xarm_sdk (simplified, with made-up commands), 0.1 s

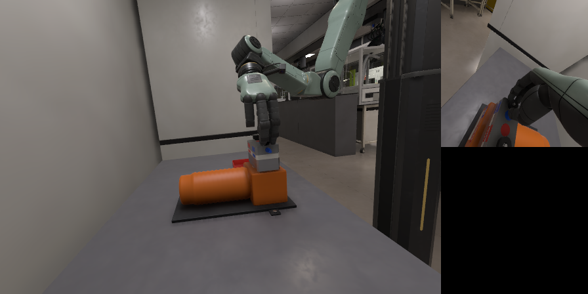R 415 465 181, -1 0 -100, -21 98 0, 17, tips 15 38 148, 31 72 150, 8 77 149, -13 49 70. Camera 391 964 260, 27 -94 -19, -96 -26 -10
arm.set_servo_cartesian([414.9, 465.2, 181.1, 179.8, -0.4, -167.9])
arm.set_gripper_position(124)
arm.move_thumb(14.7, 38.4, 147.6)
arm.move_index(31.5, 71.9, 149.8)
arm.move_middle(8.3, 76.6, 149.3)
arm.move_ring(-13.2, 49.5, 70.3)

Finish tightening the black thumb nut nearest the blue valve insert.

arm.set_servo_cartesian([415.9, 466.5, 182.0, 180.0, -0.2, -174.9])
arm.set_gripper_position(11)
arm.move_thumb(23.6, 60.7, 140.2)
arm.move_index(29.1, 62.5, 146.5)
arm.move_middle(7.4, 65.5, 144.9)
arm.move_ring(-13.2, 50.2, 68.3)
